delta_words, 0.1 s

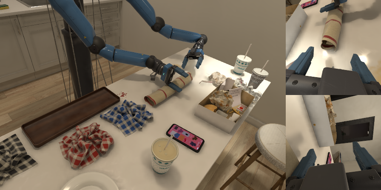R 258 542 800, 72 11 -68, 8 -99 -8, 93. L 361 577 1051, -38 52 -76, -66 42 62, 94. Base. Camera 1560, 6 63 78, 100 -9 0

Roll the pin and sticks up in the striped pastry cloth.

R right 2 down 1 near 3 tipaway 0 open 1 L right 1 down 1 B500500500
